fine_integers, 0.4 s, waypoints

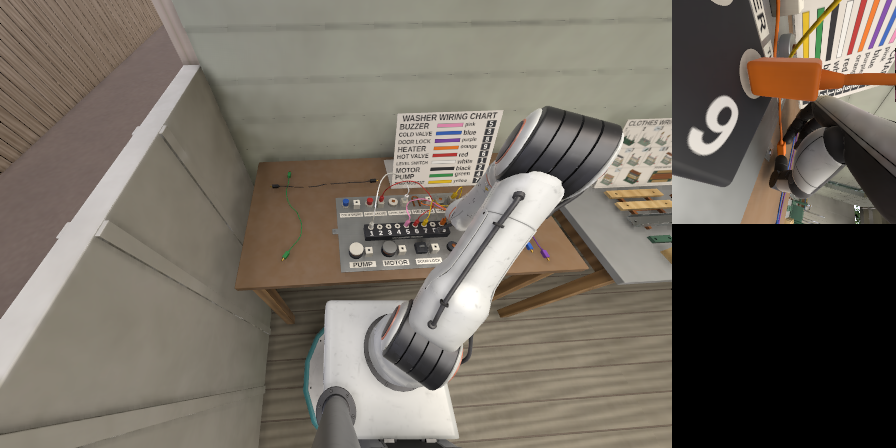R 530 -437 8, -9 -76 -64, 99 -12 0, 12, tips 25 42 155, 25 89 157, 9 61 105, -14 57 94, -30 55 85. Base. Head 0 56. Camera 12 155 751, 55 0 -83, 0 -100 0
53009,-43698,798,18135,16174,-8489,1227,2457,4169,15461,2472,8901,15711,870,6150,10524,-1412,5696,9416,-3029,5514,8472,0,0,0,-2,9843

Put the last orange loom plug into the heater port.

52952,-43641,116,18128,16172,-8471,387,2491,4662,15467,2597,8083,15675,889,6197,10512,-1420,5702,9407,-2988,5514,8490,-11,13,0,4,9843
